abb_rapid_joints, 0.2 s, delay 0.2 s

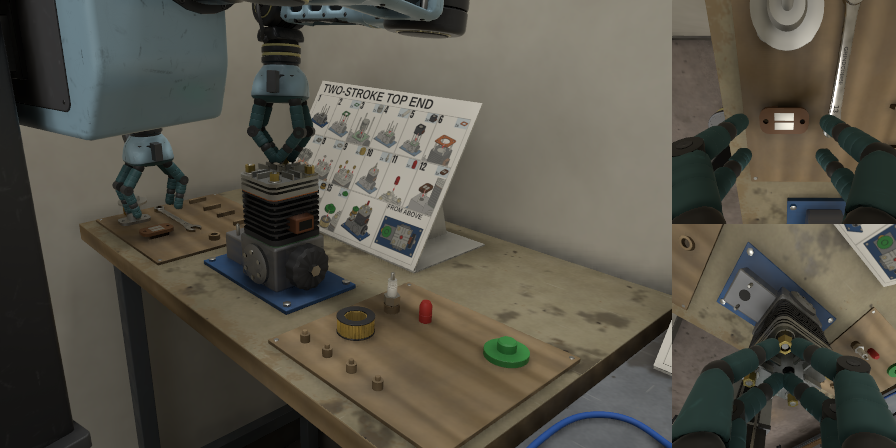R joints 81 1 -90 81 -91 95 -37, 392 64 195, -15 -9 -98, 45 -89 1, 7, tips 19 -10 130, 19 13 131, -19 4 130, -19 -6 130. L joints 90 80 -124 115 -106 58 28, 359 360 63, 0 0 -100, 98 -21 0, 64, tips 18 40 131, 19 -40 131, -19 -40 131, -19 40 131. Torso joints 843. Base. Camera -278 -561 412, 74 57 -34, 61 -79 0
T_ROB_R: MoveAbsJ [81.4,1.0,-89.9,80.5,-90.8,94.9,-37.1], vmax, fine, tool0;
T_ROB_R: g_MoveTo 7.0;
T_ROB_R: Set_thumb [18.7,-10.4,130.3];
T_ROB_R: Set_index [18.6,12.8,131.2];
T_ROB_R: Set_middle [-18.6,4.5,129.9];
T_ROB_R: Set_ring [-18.6,-6.1,130.0];
T_ROB_L: MoveAbsJ [89.5,79.6,-124.5,114.6,-106.3,58.5,27.8], vmax, fine, tool0;
T_ROB_L: g_MoveTo 63.9;
T_ROB_L: Set_thumb [18.3,40.1,131.3];
T_ROB_L: Set_index [18.6,-39.9,131.3];
T_ROB_L: Set_middle [-18.6,-39.9,130.8];
T_ROB_L: Set_ring [-18.6,39.8,130.9];
Set_torso [843.3];
Set_base [0.0,0.0,0.0];

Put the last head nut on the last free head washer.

T_ROB_R: MoveAbsJ [77.7,5.4,-85.9,84.3,-92.9,88.1,23.3], vmax, fine, tool0;
T_ROB_R: g_MoveTo 0.0;
T_ROB_R: Set_thumb [19.1,2.3,124.3];
T_ROB_R: Set_index [18.6,-8.3,121.2];
T_ROB_R: Set_middle [-18.6,-13.1,119.3];
T_ROB_R: Set_ring [-18.6,11.2,120.6];
T_ROB_L: MoveAbsJ [89.5,79.3,-124.5,114.4,-106.3,58.5,27.8], vmax, fine, tool0;
T_ROB_L: g_MoveTo 64.1;
T_ROB_L: Set_thumb [18.4,39.7,131.1];
T_ROB_L: Set_index [18.6,-39.7,131.3];
T_ROB_L: Set_middle [-18.6,-40.4,130.7];
T_ROB_L: Set_ring [-18.6,40.2,130.9];
Set_base [0.1,0.0,0.0];
